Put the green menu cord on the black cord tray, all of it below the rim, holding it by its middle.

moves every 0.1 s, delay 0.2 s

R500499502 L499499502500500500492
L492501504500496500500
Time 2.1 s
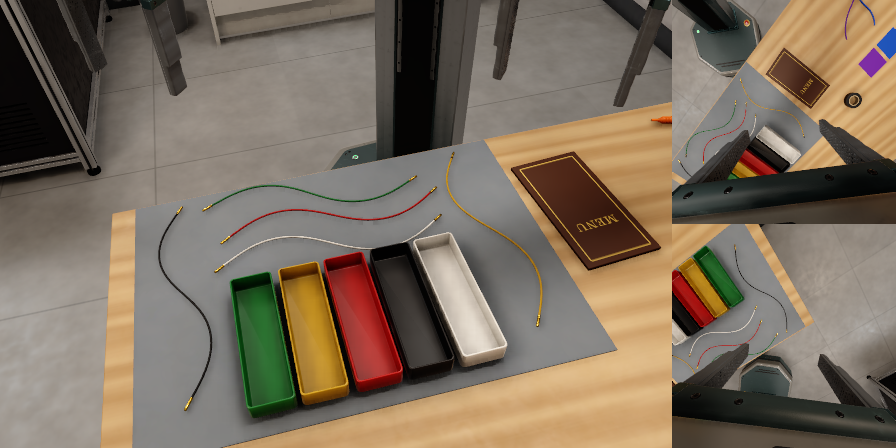C548 R428604414500600500411500546128e403550495 L560602396500600500589500454128e634547435

L481505508500491500483
L465511513500483500500
L450517517500476500485
L439521520500471500500e455487479
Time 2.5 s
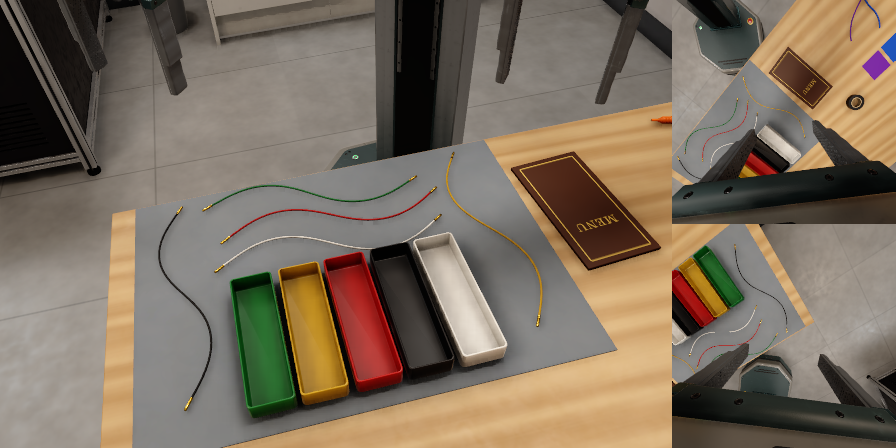C548 R428604414500600500411500546128e403550495 L555603397500600500592500461104e631547434

L434524522500468500485e451486479
L433526523500468500500e446487479
R499499502 L433528524499467501484e443492479
L434531524500467501500e440494480
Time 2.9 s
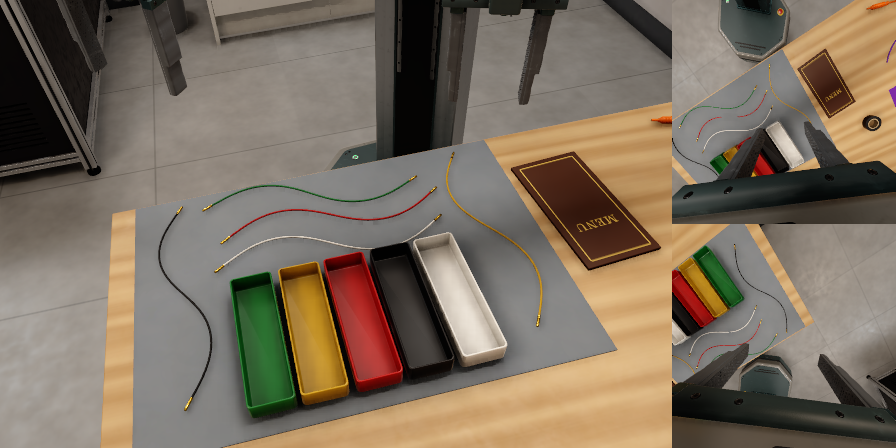C548 R428604414500600500411500546128e403550495 L536611403501600500600499493074e617542428

L434532523500467501485
L436535522500467501500
L437537522499467501485
L439540521499466501500e434506488
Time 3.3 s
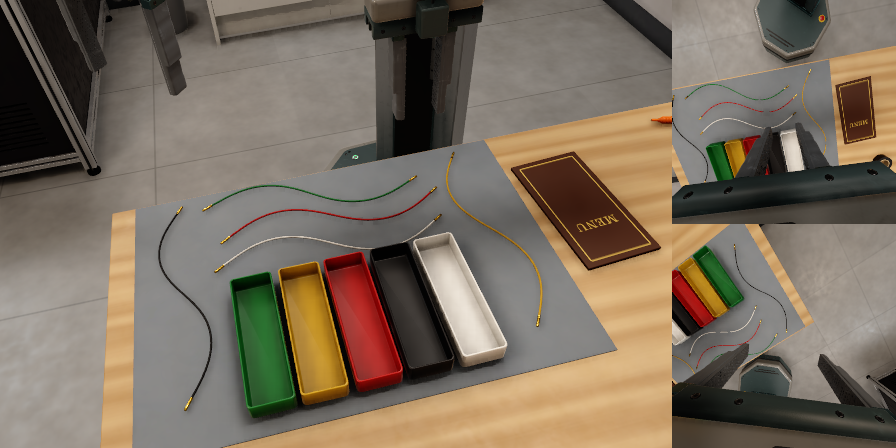C548 R427604414500600500411500546128e403549495 L515621410501600500596499529043e598540422

L440542521500466501492
L443546519500466501500
L446550518500467501500
R501499501 L452552516499468501500
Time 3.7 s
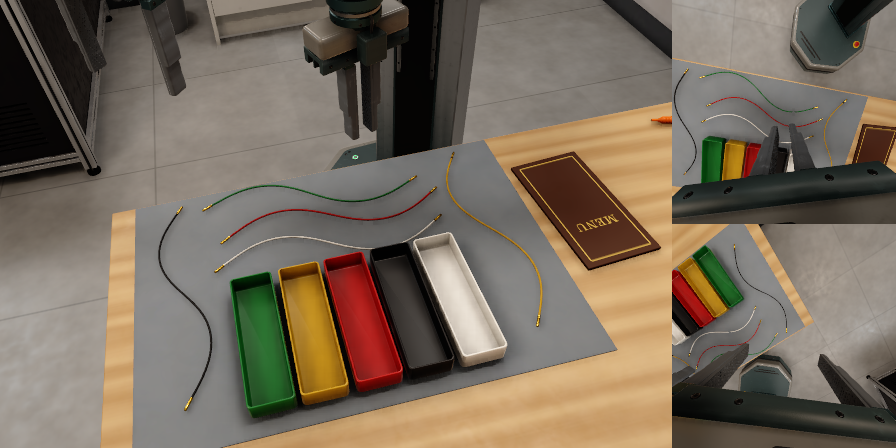C548 R427604414500600500411500546128e403550495 L497634417501600500579499561020e578543419

L459553515499470501500e446524497
L468548512499473501500
L476541509499478501500
L485528505499485501500
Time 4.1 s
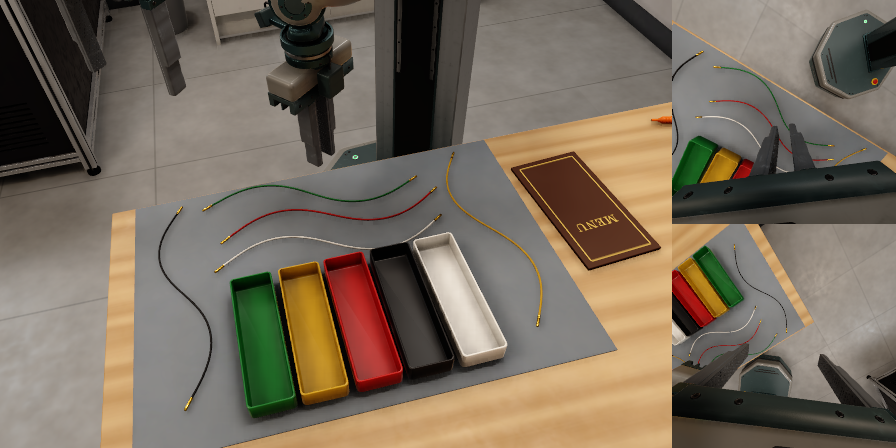C548 R427604414500600500411500546128e403550495 L483651421501600500555499584020e560549418

L493516503
hold
L500501501500499501500
hold
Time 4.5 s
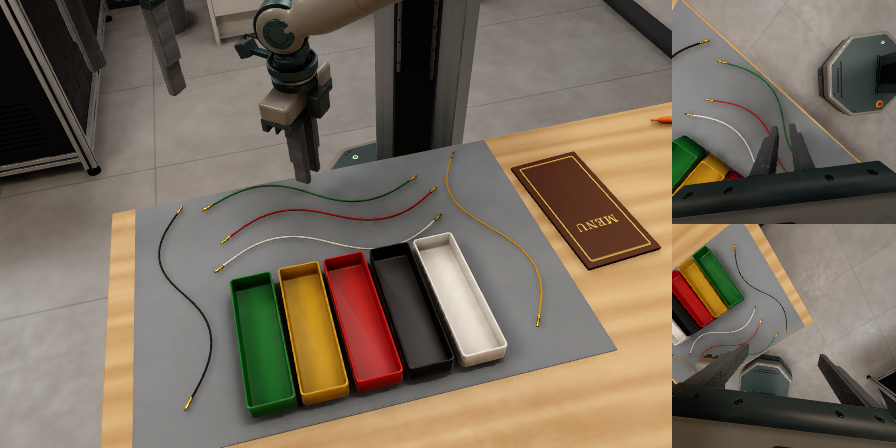C548 R427604414500600500411500546128e403550495 L479658422501600500543500590020e555553417

hold
hold
hold
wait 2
L501511501
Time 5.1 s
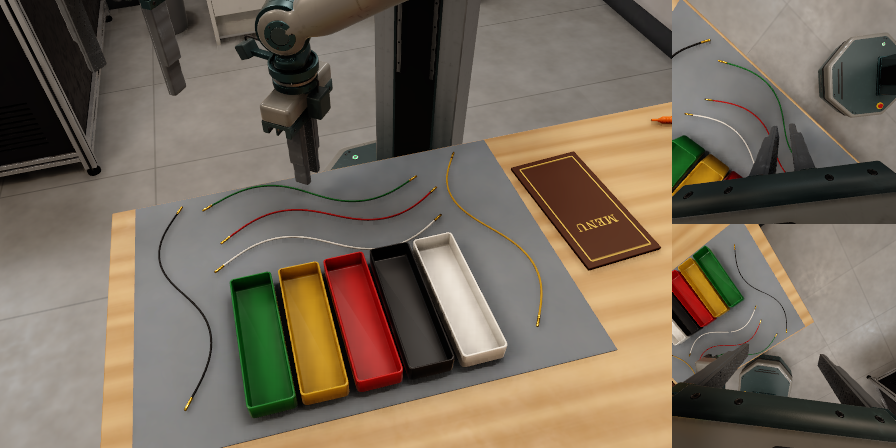C548 R427604414500600500411500546128e403550495 L479658422500600500543500590020e555553417

L501522501
L502528501
L501524500
L501518501
L501512501
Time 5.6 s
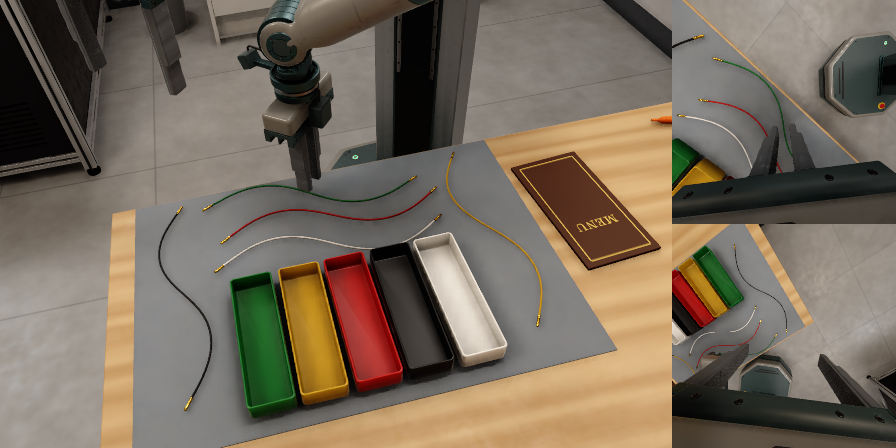C548 R427604414500600500411500546128e403550495 L479664422500600500543500590020e554558417

L501507501
hold
L500501501
hold
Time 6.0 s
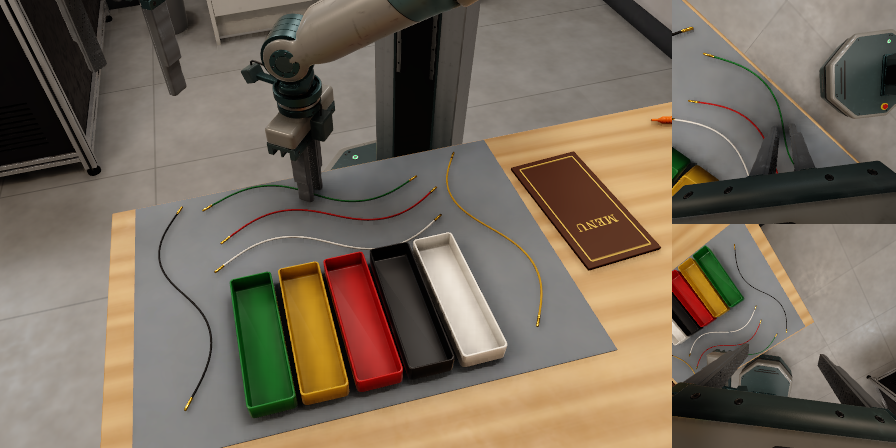C548 R427604414500600500411500546128e403550495 L479669422500600500543500590020e554560416

hold
L500500501500500500480
hold
hold
hold
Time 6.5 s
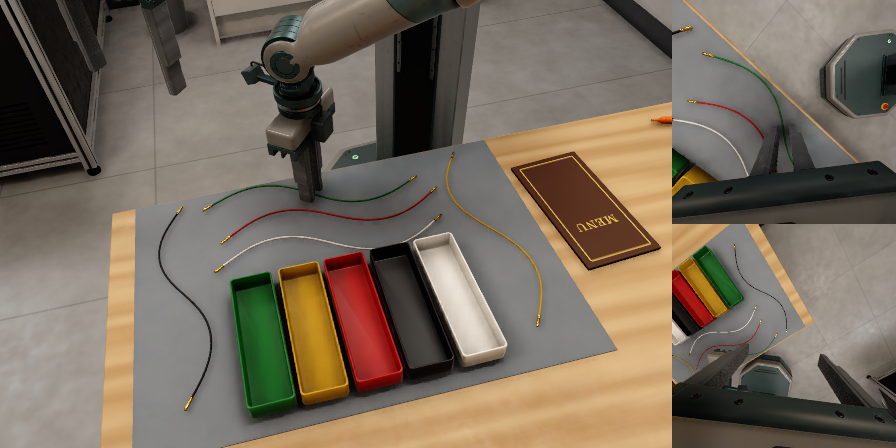C548 R427604414500600500411500546128e403550495 L479669422500600500543500590001e554560416

L501492501
L501478501
L500458501e506475504
L500440501
L500428501
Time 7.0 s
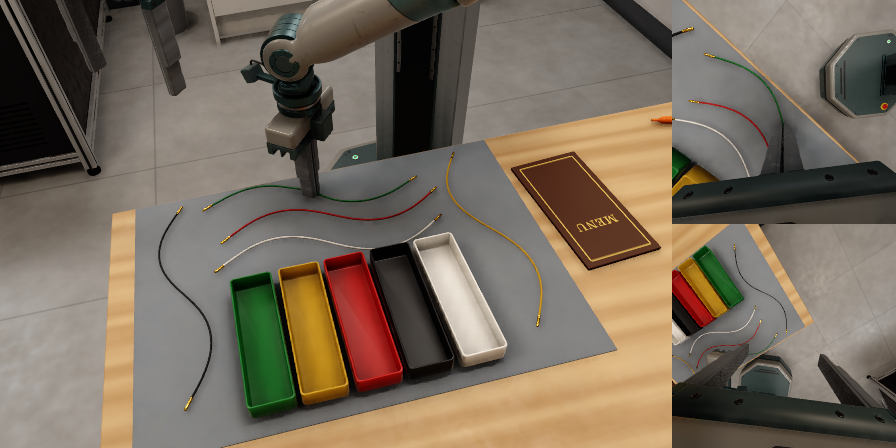C548 R427604414500600500411500546128e403550495 L479666422500600500543500590001e555557417

L500424502
L501422502
L501422502e510461513
L501434501
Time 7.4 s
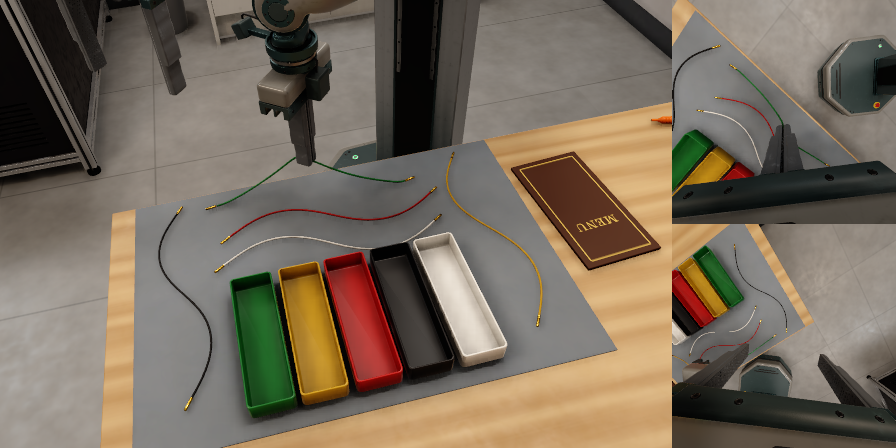C548 R427604415500600500411500546128e403549495 L479644422500600500543500590001e559544419

L500456502
hold
hold
L502491498
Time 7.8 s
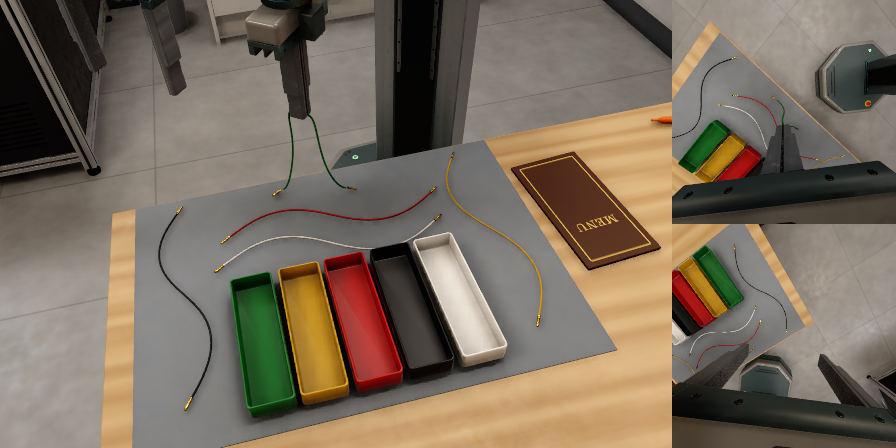C548 R427604415500600500411500546128e403550495 L479625423500600500543500590001e562535422

L505481495500498500500
L510471490500497500500
L515466484500495500500
L520469477500493500500
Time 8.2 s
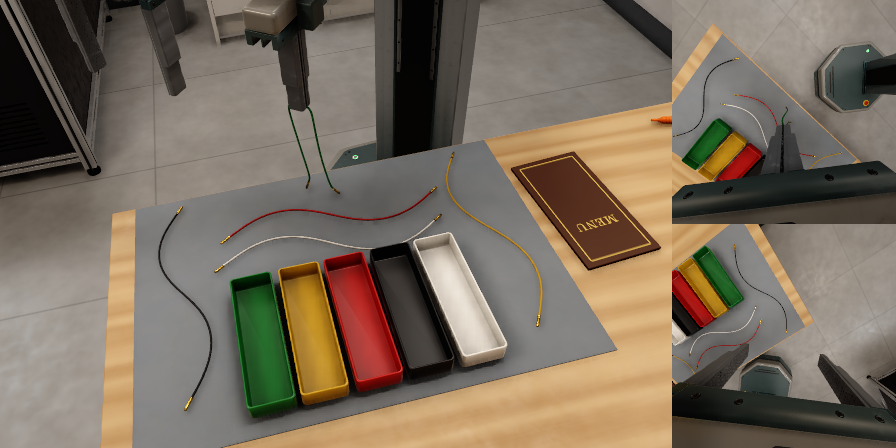C548 R427604414500600500411500546128e403550495 L480622421500600500542500591001e563534423

L525476471500491500500
L530484465500490500500e523499499
L535491458500488500500e526502498
L538495454499487500500
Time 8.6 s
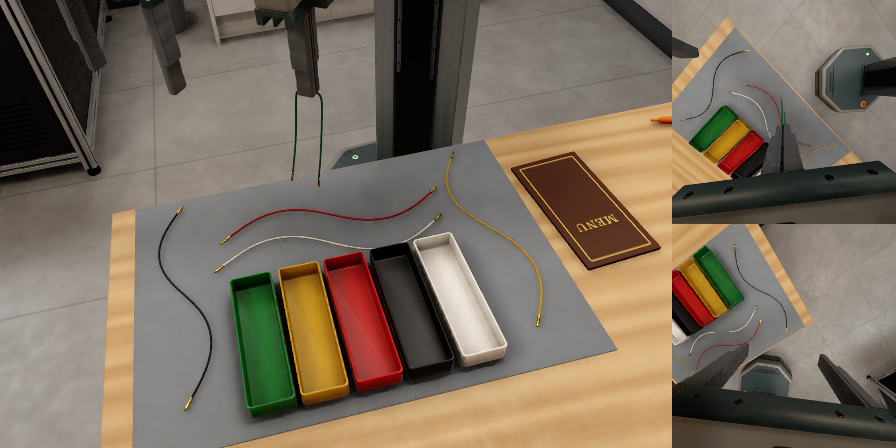C548 R427604414500600500411500546128e403550495 L486613414500600500535500594001e571532423

L540497452499486500500
L539499453499486499500
L536499456500487499500
L532499462500489499500
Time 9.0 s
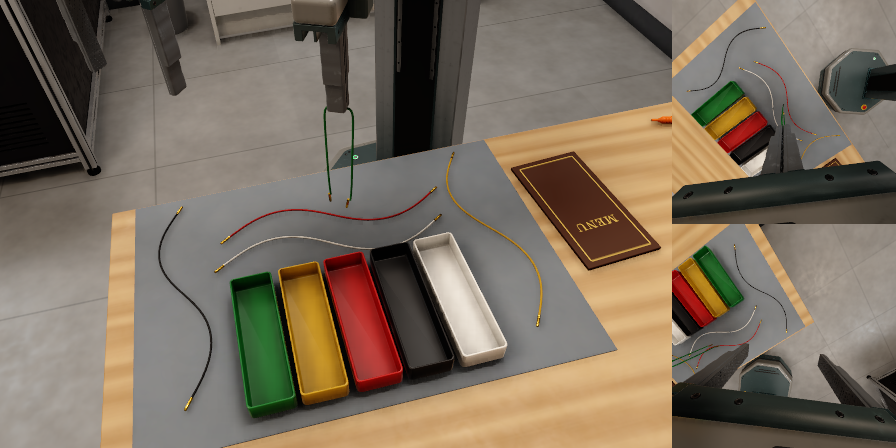C548 R427604414500600500411500546128e403549495 L497611400500600500522500598001e580533423

L528499468500491500500
L522499475499492500500
L517499481499494500500
L511499487499496500500
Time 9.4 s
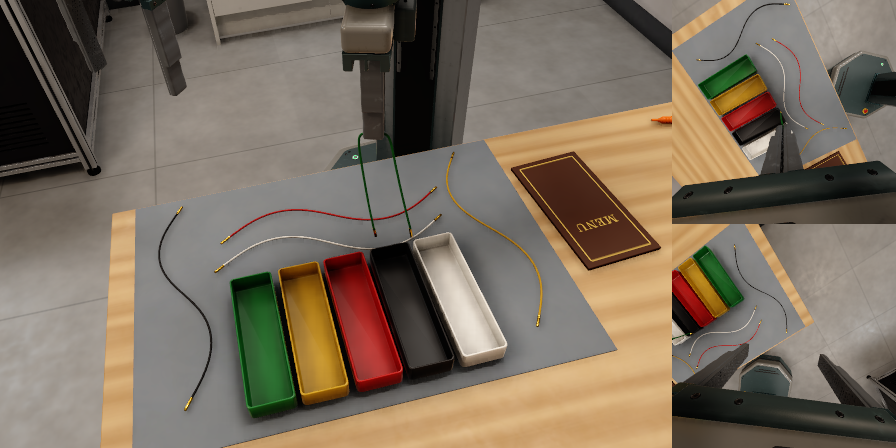C548 R428604414500600500411500546128e403550495 L507611387500600501510499599001e585536422

L506498493
hold
hold
hold
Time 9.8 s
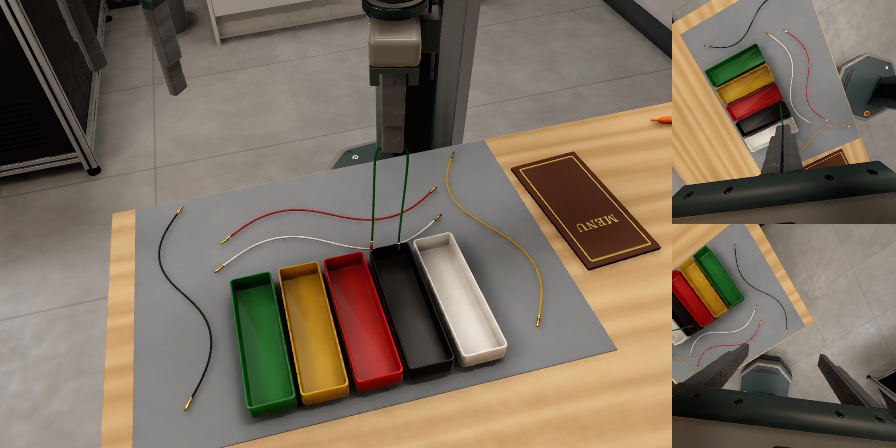C548 R428604414500600500411500546128e403549495 L511611382500600500506500600001e587537422

L500499502
hold
hold
hold
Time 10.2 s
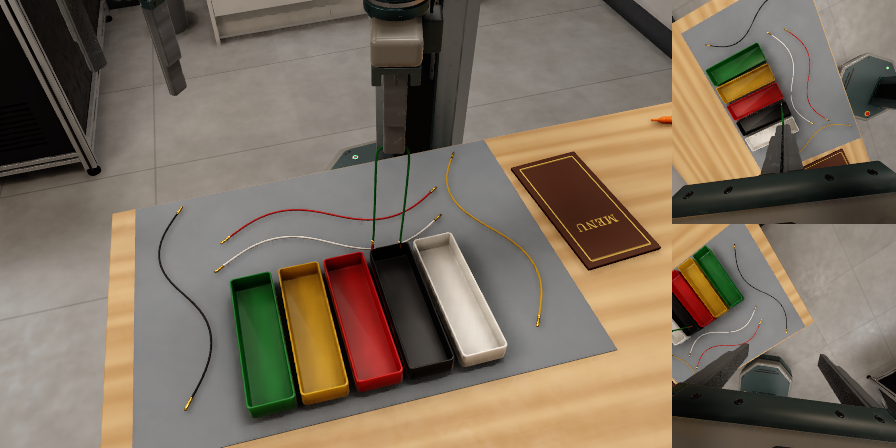C548 R428604414500600500411500546128e403549495 L511611382500600500506500600001e587537422

hold
hold
hold
hold
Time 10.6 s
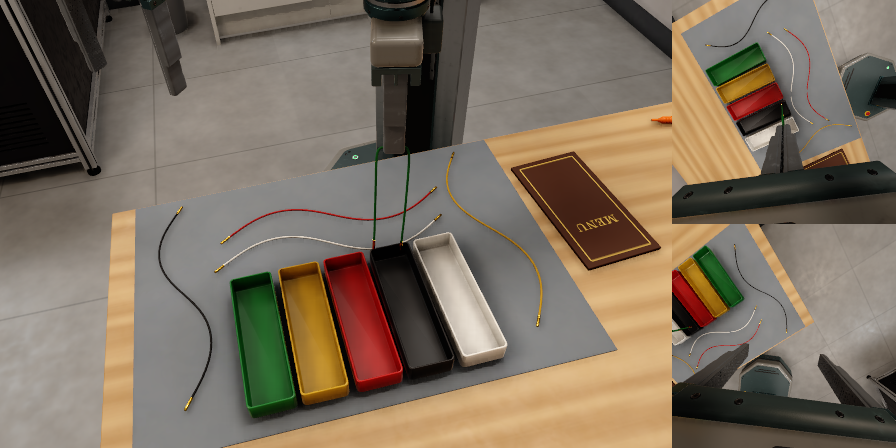C548 R428604414500600500411500546128e403549495 L511611382500600500506500600001e587537422

hold
hold
hold
hold
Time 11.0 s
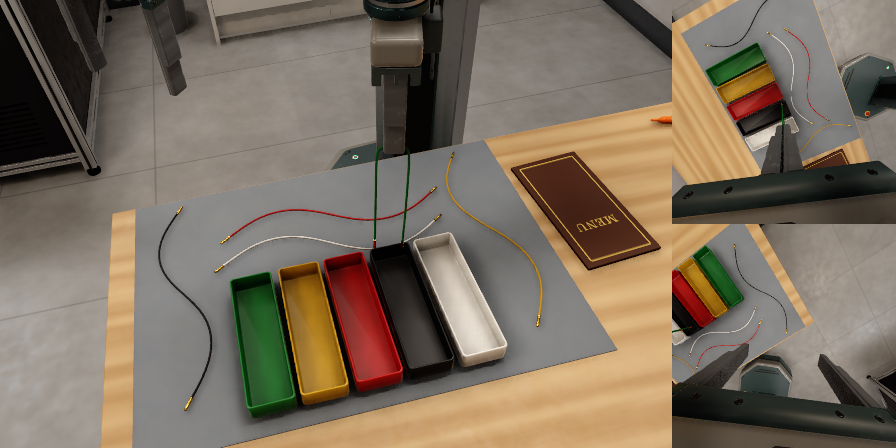C548 R428604414500600500411500546128e403549495 L511611382500600500506500600001e587537422

hold
hold
hold
hold
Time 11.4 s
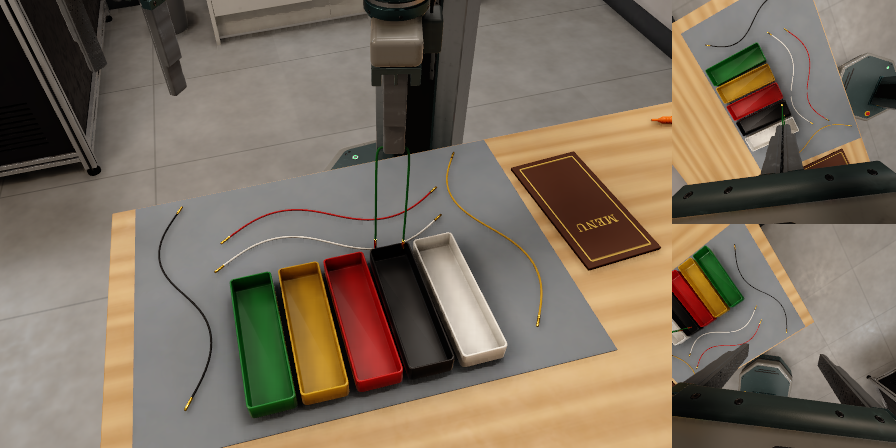C548 R428604414500600500411500546128e403549495 L511611382500600500506500600001e587537422

L499510501e495504498
L499521501e494508496
L499529502
L500530500
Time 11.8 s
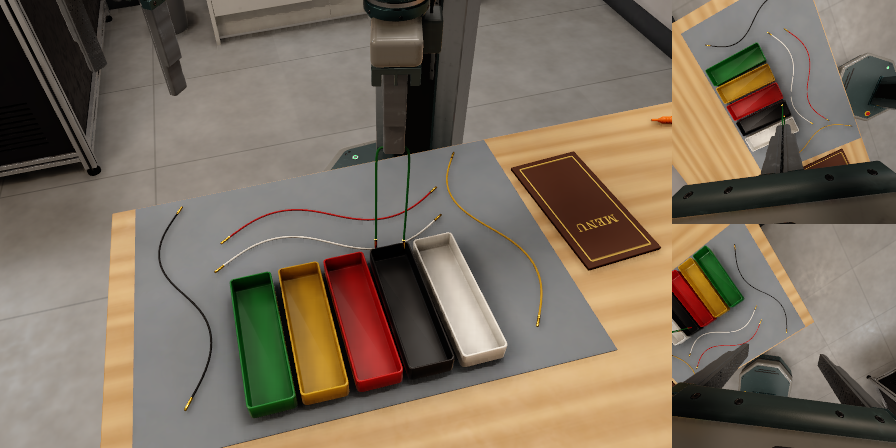C548 R428604414500600500411500546128e403550495 L511613382500600500506500600001e587537421

L503523491
L506516479
R500499502 L509513466
L511515457
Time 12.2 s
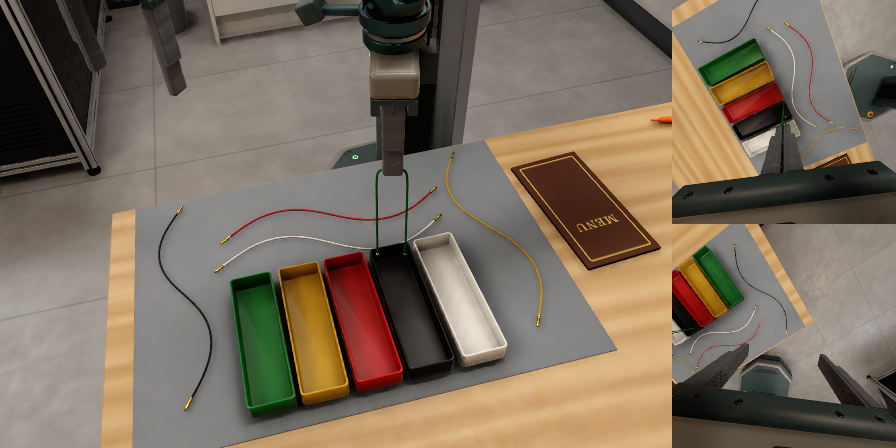C548 R428604414500600500411500546128e403550495 L511621381500600500506500600001e586541420

L511522452500499500500
L512530450499498500500
L512540451499497500500
L512548453499496500500
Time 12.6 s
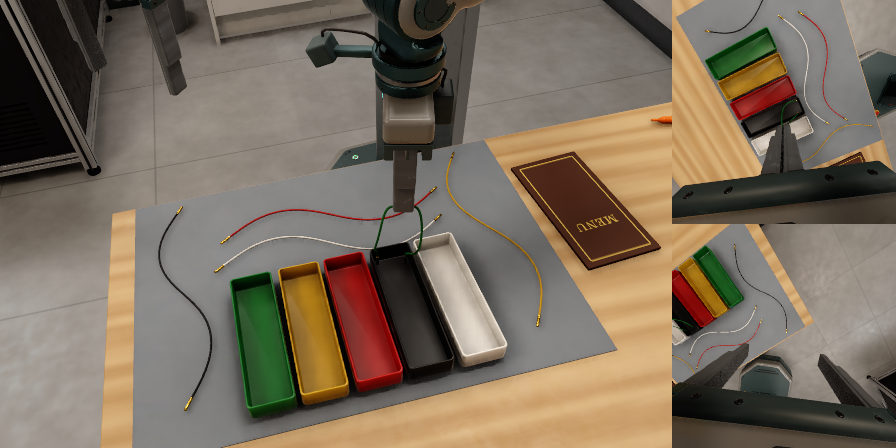C548 R428604414500600500411500546128e403550495 L514627368500600501505499600001e582548417

L511555457499496500500
L509559462499495500500
L508562470498494500500
L506561478498494500500
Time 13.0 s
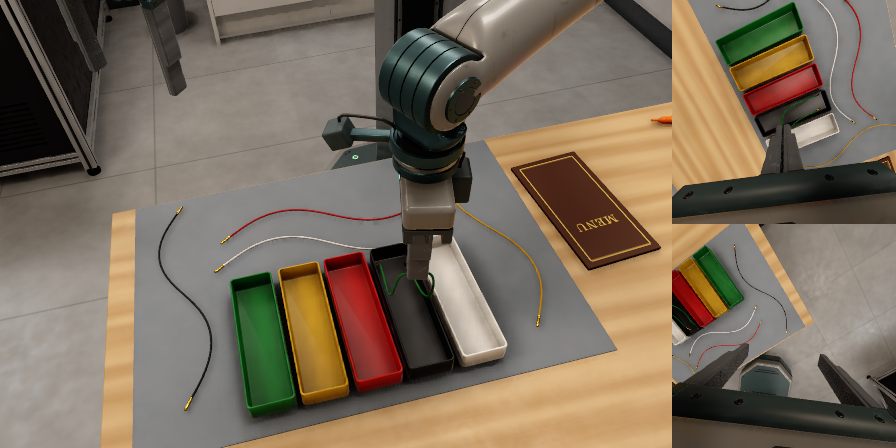C548 R428604414500600500411500546128e403549495 L517642353500600501501499600001e574562414

L504553487498494500500
L502541493498494500500e483528500
L501525498498495500500
hold
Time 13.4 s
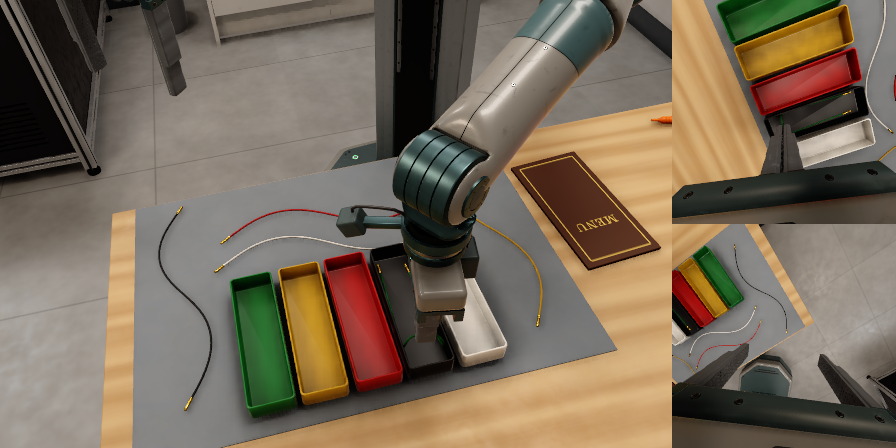C548 R428604414500600500411500546128e403549495 L519661345500600500495500600001e569574413

L500504502
hold
hold
hold
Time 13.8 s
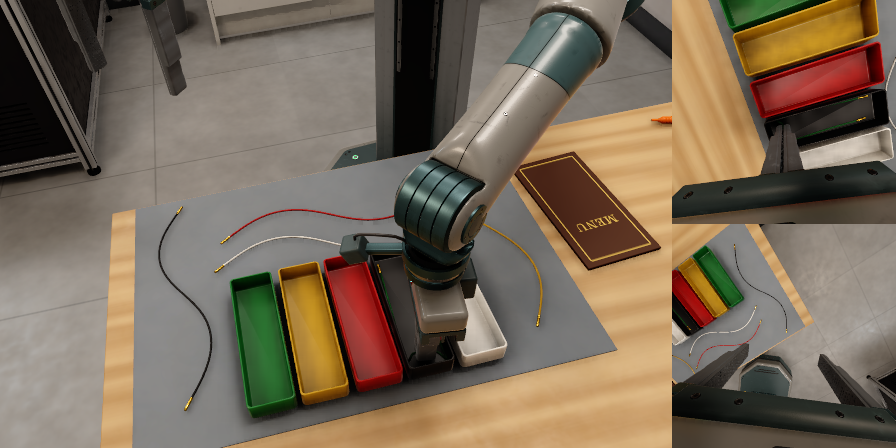C548 R428604414500600500411500546128e403549495 L519666345500600499491501600001e568575413

hold
hold
L500498502
L500498503
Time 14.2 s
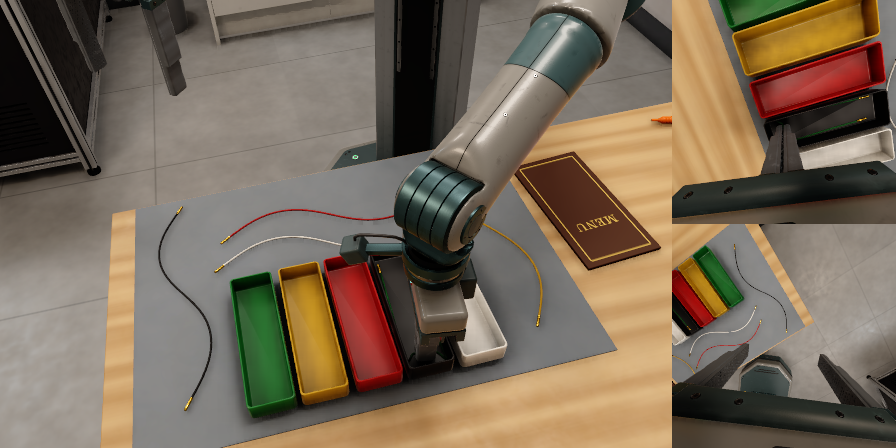C548 R427604414500600500411500546128e403549495 L519666345500600499491501600001e568575413

hold
hold
L500498502
hold
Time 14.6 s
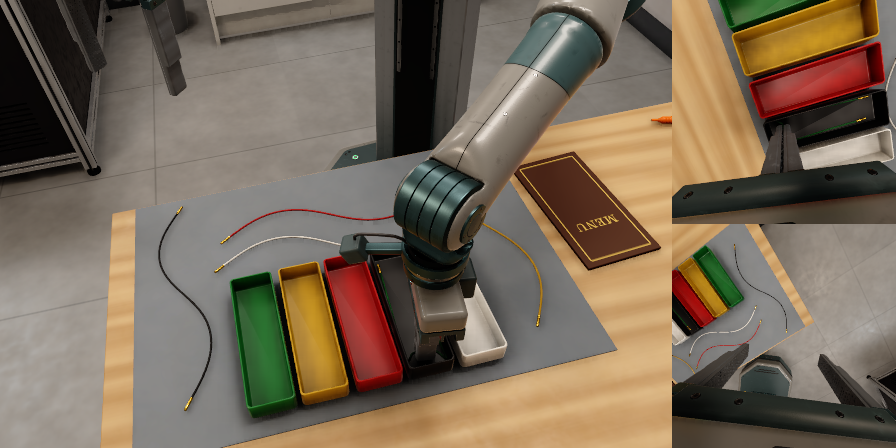C548 R427604414500600500411500546128e403549495 L519666345500600499491501600001e568575413

hold
hold
hold
hold
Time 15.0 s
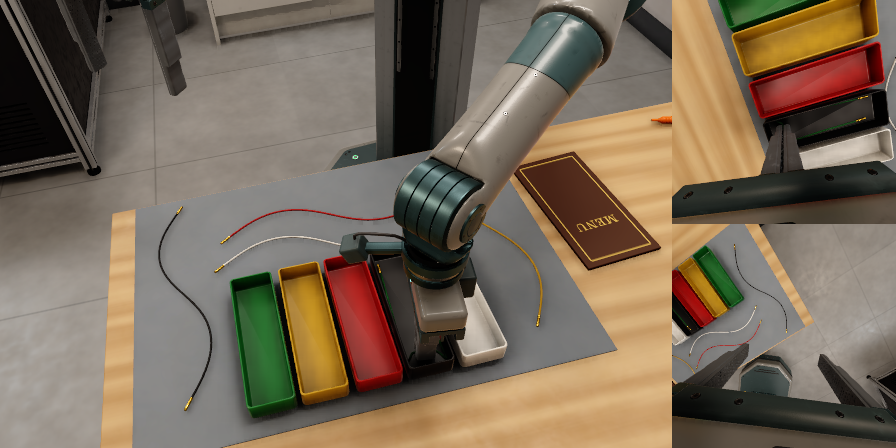C548 R427604414500600500411500546128e403549495 L519666345500600499491501600001e568575413

hold
L500498502500500500517
hold
hold
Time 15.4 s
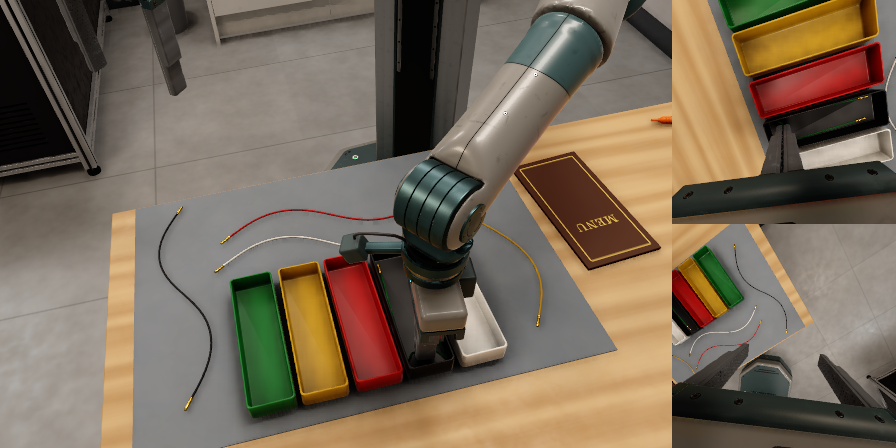C548 R428604414500600500411500546128e403549495 L519666345500600499491501600003e568575413

hold
L500494502
L500486502
L501473502
L501460504
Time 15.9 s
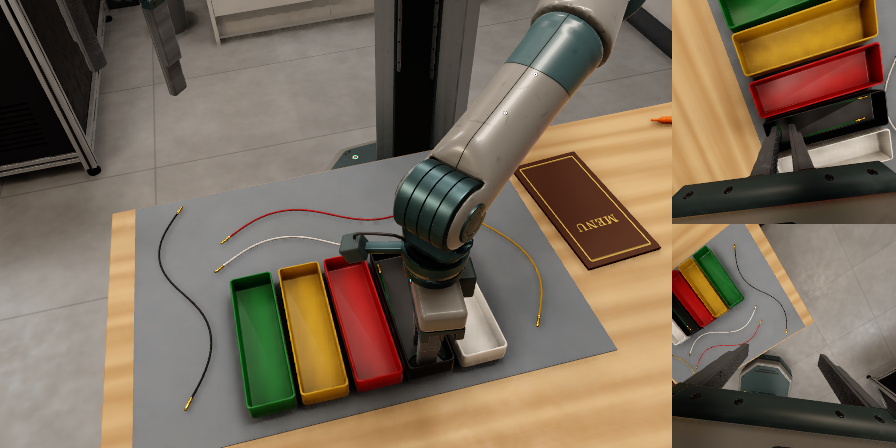C548 R428604414500600500411500546128e403549495 L519665345500600499491501600018e569574413

L502449508500500500540
L504440514500500500540
L505439518500500500540
L506444522500500500540
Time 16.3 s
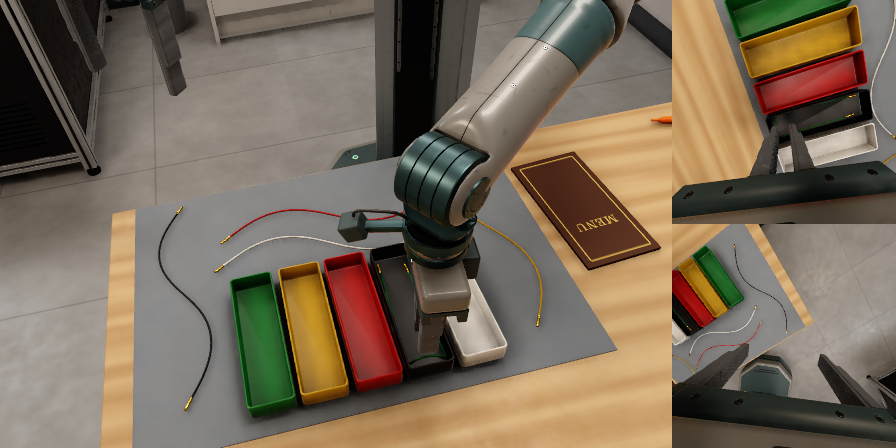C548 R427604414500600500411500546128e403549495 L519653346500600499491501600048e573566413

L506459520500500500540
L504475514501500500540
L502488507501500500540
L500495503501500500540
